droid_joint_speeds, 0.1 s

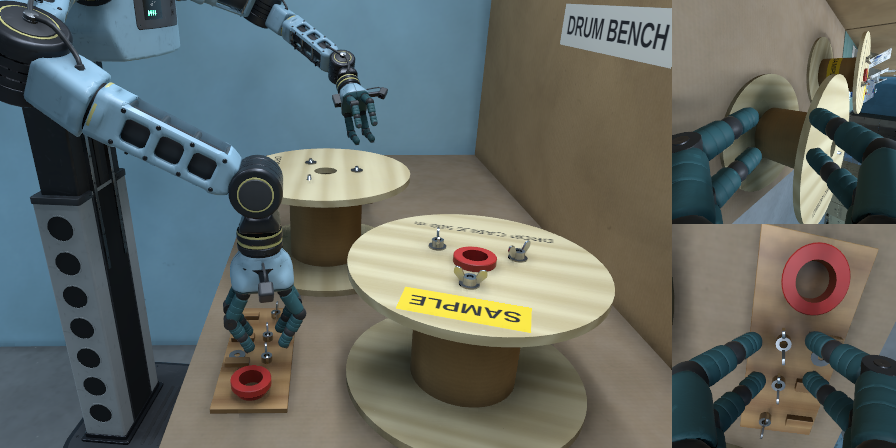R joints 30 67 -60 79 -107 61 -7, 411 -461 855, 0 0 -100, -95 -30 0, 32, tips 19 -24 131, 19 24 131, -19 24 131, -19 -24 131. L joints 64 60 -95 92 -36 28 -92, 521 150 1005, 32 -78 -54, 10 -54 84, 38, tips 19 27 131, 19 -27 131, -19 -27 131, -19 27 131. Torso joints 850. Base. Camera 571 -1084 1299, -9 91 -40, 100 10 0

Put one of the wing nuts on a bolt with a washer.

[-0.05, -0.14, -0.04, -0.18, -0.05, -0.12, -0.04, 0.80, 0.000, 0.000, 0.000, 0.000, 0.000, 0.000, 0.000, 0.000, 0.000, 0.000, 0.000, 0.000, 0.00, 0.00, 0.00, 0.00, 0.00, 0.00, 0.00, 0.66, 0.000, 0.000, 0.000, 0.000, 0.000, 0.000, 0.000, 0.000, 0.000, 0.000, 0.000, 0.000, 0.000, 0.000, 0.000, 0.00]
